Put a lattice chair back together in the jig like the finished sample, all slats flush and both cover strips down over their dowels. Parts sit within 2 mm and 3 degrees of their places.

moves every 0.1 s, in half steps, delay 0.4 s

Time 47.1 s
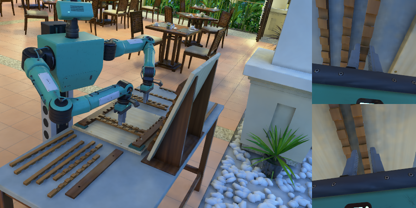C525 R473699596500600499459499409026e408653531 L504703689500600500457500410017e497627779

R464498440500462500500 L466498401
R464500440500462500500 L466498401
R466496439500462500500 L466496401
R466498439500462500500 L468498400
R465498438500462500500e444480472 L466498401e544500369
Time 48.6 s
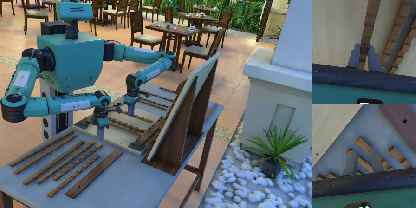C525 R449699551500600500553500415026e366643511 L484698621500600501457501410017e533629697

R468498441500464500500
R469504447500466500500 L498500502
R473510456498470500500
R479514467498478500500
R485514476500484500500
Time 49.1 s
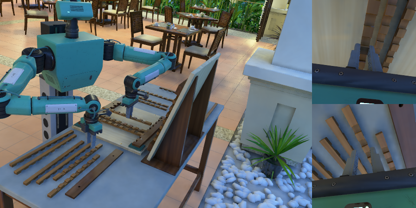C525 R441699535500600500578500438026e352640510 L482698617500600501456501410017e533629693

R491510485500490500500
R495504493
R498500498
hold
hold
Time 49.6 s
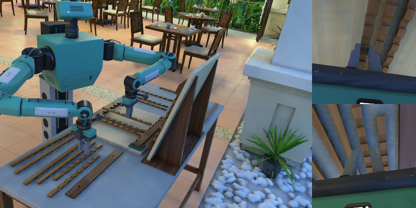C525 R436703526500600500589500454026e345640510 L482699617500600501456501410017e533629693

hold
hold
R501498504 L501498504
R501498506
R501498504
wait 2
R500516502500498500500 L498512500
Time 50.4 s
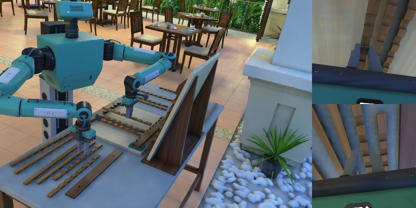C525 R436703526500600500589500454026e345641510 L483698617500600501457501410017e533629694

R500536502e506510501 L496524499
R498544502e504512501 L496528499
R498536500 L498522500
R498524502 L499514504
R498512502500500500482 L502506508
R498504502 L502504508
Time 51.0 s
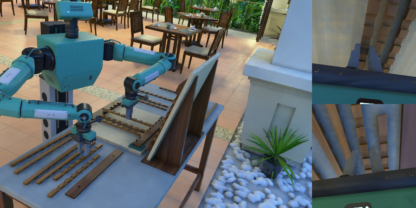C525 R436708526500600500589500455026e346642510 L482702617500600501456501410017e532631692

L501504506
L500504502
L502506500
L502506500
L500506500
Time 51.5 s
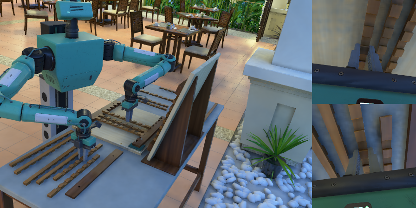C525 R436713526499600500589501455017e346644510 L482705617500600501456500410017e532632693

hold
L498500502
hold
hold
L498504502
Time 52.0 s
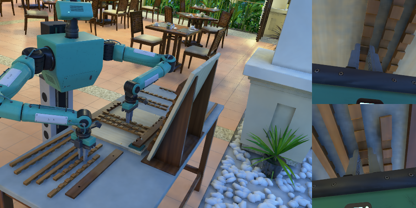C525 R436713526499600500589501455017e346644510 L483707617500600501456501410017e532633693

L498506502500500500510
L498506502500500500509
hold
hold
R498496502 L498494502
R498478502 L498470502
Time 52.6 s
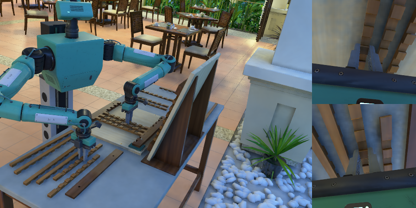C525 R436713526499600500589500455017e346644510 L483708617500600501456501410027e532634693

R500456502 L498446502
R504442507498506498500 L502450512
R507442515498510500500 L507472527
R513452526500518500500 L516490548
R519464537500524500500 L521496565
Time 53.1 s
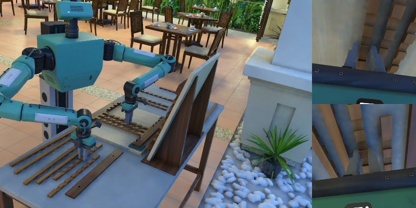C525 R436710526499600500589501455017e345642510 L482704617500600501456501410026e533631693

R523480546500530500500 L526500582
R527492554500534500500e545504501 L531500594e493494611
R527498556500538500500e549504503 L531500598e485492619
R529498555500538500500 L531498598500502500500e475492623
R529498555502538500500 L532500600e465494621
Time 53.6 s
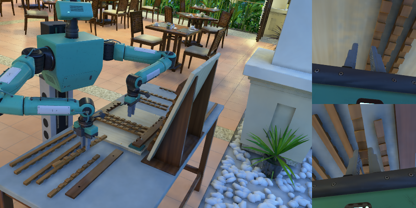C525 R439698532500600499581500442017e350640509 L486699628500600500456500410026e533629709

R527498556502538498500 L532500600
R527498554500538498500 L532500600
R527498554500538500500 L531498598
R527498556500538500500 L531498598
R527498556500538500500 L531498598
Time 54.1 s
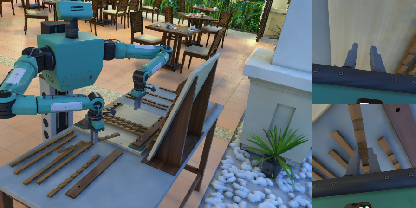C525 R447698546500600500557500418017e363642511 L494699653500600500456500410026e525628742

R527498554500538500500 L531498598
R526498552502538500500 L529500596502502500500
R526498552502538498500e552506518 L525506587
R527500554500538498500 L522512573
R527500554500538500500 L517516556
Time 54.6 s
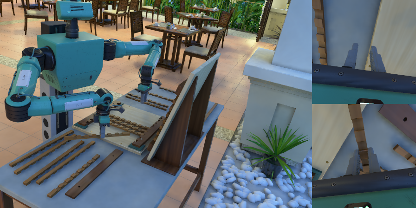C525 R455698560500600499526499403017e376645514 L503699679500600500455500410026e504627773

R527498554500538500500 L512518540
R526498552500538500500 L507514525
R526498552500536500500 L503506514
R524498548500534500500 L499500506
R518498541500528498500
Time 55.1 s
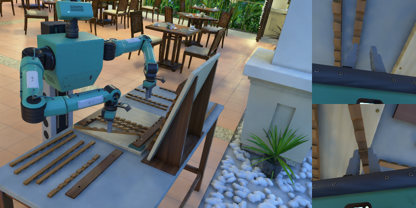C525 R462698574500600499491499400017e390648519 L509702698499600500455500411026e487626786

R514498530502522498500
R510496520502516500500
R505494513500510500500
R502496508500506500500
hold
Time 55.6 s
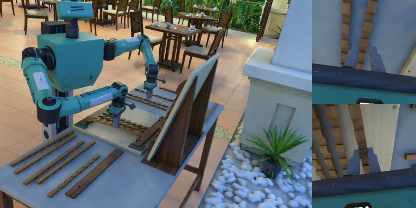C525 R469698587500600499463499407017e400651526 L510704701499600500455500411026e486626787

hold
hold
hold
hold
R496500499 L496498499
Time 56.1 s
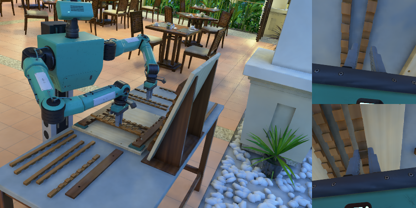C525 R470698589500600499456499410017e402651527 L510704701500600501455500411026e486626787

hold
R496498499
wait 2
R498512502e502500502 L498518498e507508495
R498524502e501508504 L498536498
R500526502 L500542500
R498522500 L498536500
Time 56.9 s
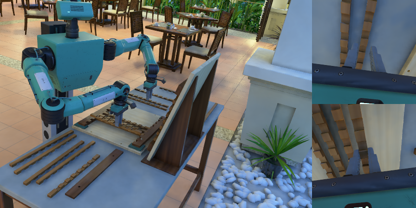C525 R470698589500600499456499410017e402651527 L510704701500600501455500411026e486626787

R496514499 L496524501
R495506495 L496512499500500500482
R495502495
R495502495
R496504501 L498498500
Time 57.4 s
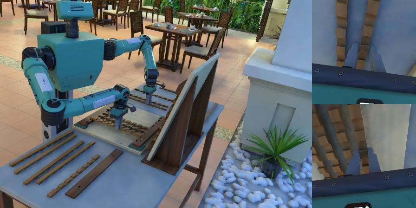C525 R470704589499600499456499410017e402654527 L510713700499600501455500411026e489626785

R496506503
R496506503
R496506501
hold
hold
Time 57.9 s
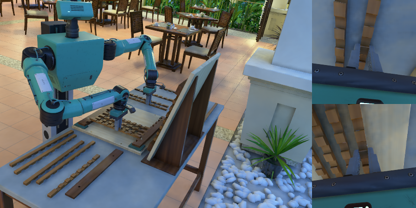C525 R470705589500600499456499410017e401654527 L510714700499600501455500411017e490626785

hold
R498502500
R498506500500500498510
R498506500500500498509
hold
hold
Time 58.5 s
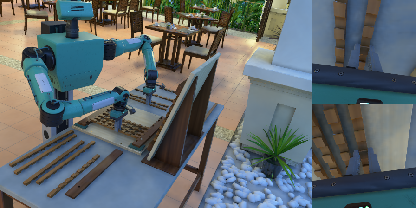C525 R470706589499600499456499410017e401655527 L510714700499600501455500411017e490626785

R498492500 L498494500
R498470500 L498476500
R498448498 L498454498
R494456489500504500500 L492442489
R488478478500510500500 L489442474
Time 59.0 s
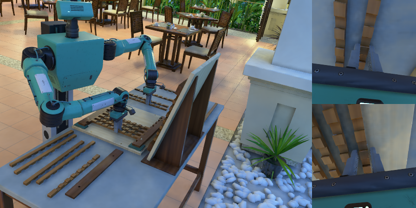C525 R470707589500600499456499410026e401655527 L510714700499600501455500411017e490626785

R482494463500518500500 L484452452
R478498449500524500500 L479464435500500500500
R472500432500532500500e448494472 L472478418
R469498423500536500500e439494469 L467490407
R466498419500538500500e435494470 L466496401
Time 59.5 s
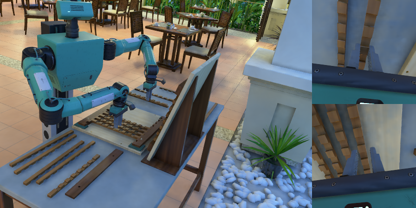C525 R469699586500600499452499412026e398652525 L509702697500600500455500411017e491626784

R466498419500538500500e433494472 L466498399500498500500
R466498419500538500500 L466498401e585498381
R466498419500538500500 L464498401e574498379
R466498419500538500500 L464498401498500500500e563498376
R466498419500538500500 L466498401e553500374
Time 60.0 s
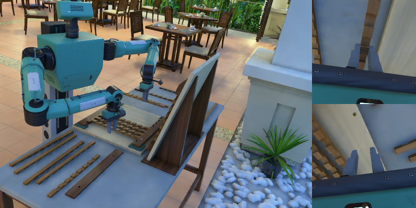C525 R462699568500600499428499431026e382651517 L502698674500600501455501411017e514628762

R466500419500538500500 L466498401e544500371
R468500419500538500500 L467496403
R466500419500540500500 L469498412
R466496419500538500500e452486495 L473498426498498500500
R466498419498538500500 L479500445
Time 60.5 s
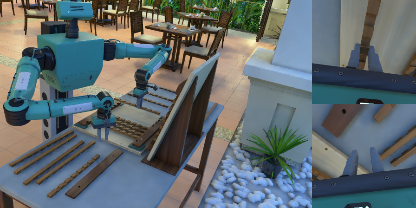C525 R453699546500600500409500459026e366649512 L494699648500600501456501410017e530627729

R468498421498538500500 L486498460
R468500421500538500500 L491500477500500500500
R468498419500538500500 L495498487
R468498421498538500500
R469498423498538500500
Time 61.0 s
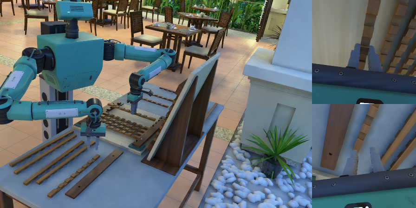C525 R445699525500600500400500493026e352647511 L487699628500600501457500410017e533628707

R472504430500534498500e480494500
R474510440500530498500e482492500
R481512455498522500500e490496500
R486512468498516500500e496502501
R492508481500510500500e500508502
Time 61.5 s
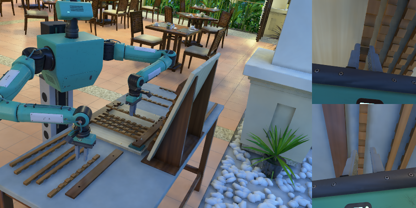C525 R437699504499600500404499527026e344646511 L487699626500600501457501410017e533628704

R494504489500506500500e502506502
hold
hold
hold
hold
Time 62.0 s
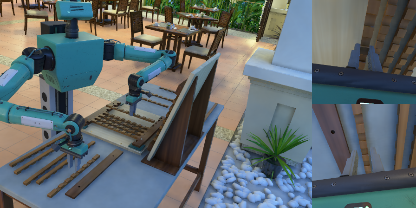C525 R433702494500600500409500543026e342646511 L487699626500600501457501410017e533628704

hold
R501498504 L500500502
L501500504
hold
R500496502
hold
R500500502 L498500500
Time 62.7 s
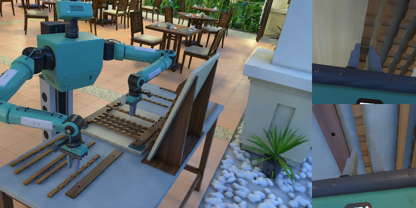C525 R433703494500600500410500543026e342646511 L487699626500600501457501410017e533628705

R498518502 L496510501
R498536500 L496522499
R500542500 L496526499
R500536502 L498524500
R498524502 L501514504
R498512502500500500483 L502506508
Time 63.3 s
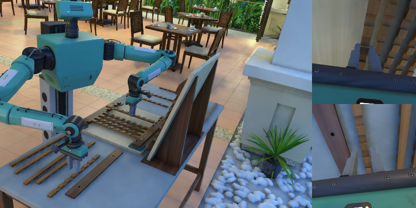C525 R433706494500600500410500543026e342647511 L486701626500600501457501410017e533629704

L502502508
R500500502 L501504506
L500504502
L500506498
L500508498
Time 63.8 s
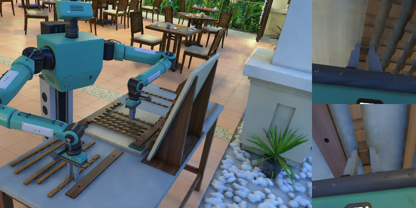C525 R433712494500600500410500543017e342650512 L487705626499600501457500410017e533631704

L500508500
hold
L500500502
hold
hold
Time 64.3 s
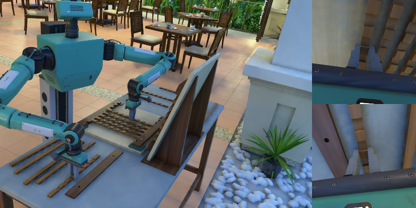C525 R433712494500600500410500543017e342650512 L487707626499600501457501410017e533632704

L498502502
L498506502500500500510
L498506502500500500509
hold
hold
R498496502 L498494500
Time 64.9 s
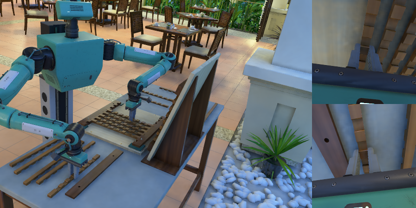C525 R433712494500600500410500543017e342650512 L487708626500600501457501410026e533633704

R498478502 L498470500
R501456504 L499446504
R504442511500496500500 L503450516
R506442521500490500500 L506470529
R511450535500482500500e511484496 L516488548
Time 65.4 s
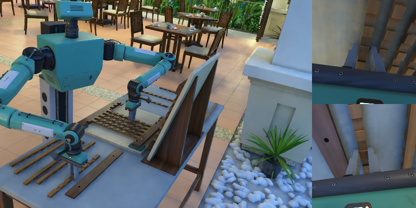C525 R433711494500600500410499543017e342650512 L487706626499600501457501410026e533632704

R516464550500476500500e513484495 L519496568
R523478563500468500500 L525500587
R526490572500464500500 L527500599
R527496576500462500500 L530500602500502500500
R525498577500462500500 L530500602
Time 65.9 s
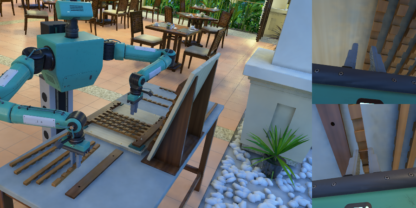C525 R436699500500600500405500532017e343645511 L489699635500600501457500410026e532628716

R527498576500462500500 L530500602
R527500574500462500500 L528500602
R527498574500462500500 L531498604
R525498575502462500500 L530498602
R525498577502462500500e550502504 L530498602
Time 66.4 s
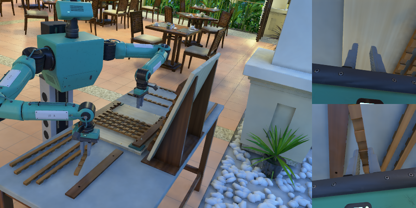C525 R443698519500600500400500499017e350647511 L497699660499600500456500410026e522628749

R527498574500462500500 L528500601
R527498574500462500500 L528500601e400498583
R525500575502462500500 L530500600e398502573
R525500575502462500500 L526504591e411502556
R524498573500462500500 L521512577e430498540
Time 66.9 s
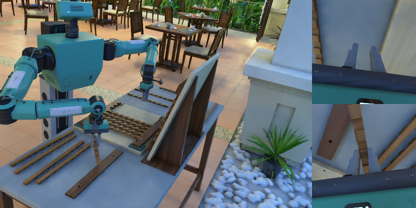C525 R450698538500600499406499465017e362648512 L505699687499600500456500410026e498627778

R526498572500462500500 L515518558502502498500e452496526
R526498572500462500500 L510518543
R525498575500460500500 L507512525
R524498573500462500500 L503506516
R521498567500466500500
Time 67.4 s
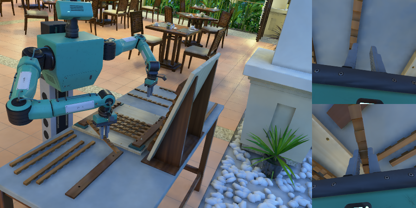C525 R457698558499600500424499435017e376650515 L511702709499600500455500411026e477627793

R517498556500472500500
R512498542502478498500
R510496531502484498500
R504496520500490500500
R502496510500494500500
